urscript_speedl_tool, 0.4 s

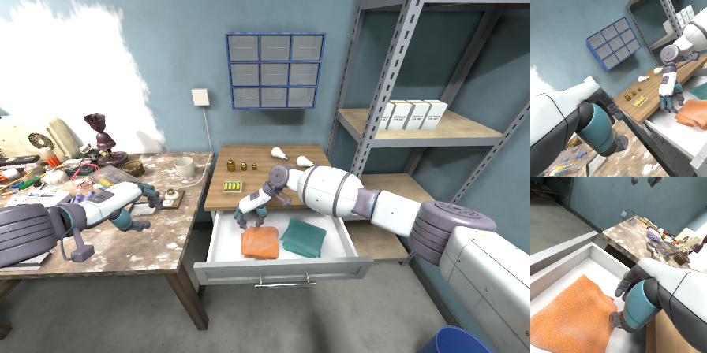R -56 642 528, -4 100 -1, -99 -4 -10, 34, tips 21 31 153, 30 86 154, 6 86 154. L -321 420 379, 12 91 40, -26 41 -87, 36, tips 22 -30 153, 30 -86 154, 6 -87 154. Base. Head 0 37. Camera 1401, 0 60 80, 100 0 0

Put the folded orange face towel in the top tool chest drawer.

speedl(in_tool([0.000, 0.000, 0.021, 0.00, 0.00, 0.00]), a=5) # right
rq_move(182) # right
set_thumb([0.000, 0.000, 0.000]) # right
set_index([0.000, 0.000, 0.000]) # right
set_middle([0.000, 0.000, 0.000]) # right
speedl(in_tool([0.000, 0.000, 0.000, 0.00, 0.00, 0.00]), a=5) # left
rq_move(177) # left
set_thumb([0.000, 0.000, 0.000]) # left
set_index([0.000, 0.000, 0.000]) # left
set_middle([0.000, 0.000, 0.000]) # left
set_base([0.000, 0.000, 0.000])
set_head([0.00, 0.00])
